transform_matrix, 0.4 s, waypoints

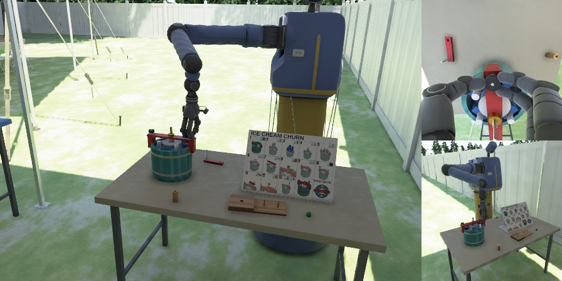R 726 -524 224, -3 -2 -100, 99 -14 -3, 20, tips 0 -23 159, 15 19 160, -15 19 160. Base. Camera 2317 -7 822, -91 -24 -35, -26 97 1
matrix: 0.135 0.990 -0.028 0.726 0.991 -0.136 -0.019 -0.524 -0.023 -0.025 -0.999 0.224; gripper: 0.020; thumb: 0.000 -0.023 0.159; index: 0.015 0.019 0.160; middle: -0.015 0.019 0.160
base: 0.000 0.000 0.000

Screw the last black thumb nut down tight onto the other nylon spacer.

matrix: 0.721 0.693 -0.028 0.725 0.692 -0.721 -0.017 -0.523 -0.033 -0.007 -0.999 0.225; gripper: 0.005; thumb: 0.000 -0.015 0.154; index: 0.015 0.012 0.156; middle: -0.015 0.013 0.158
base: 0.000 0.000 0.001
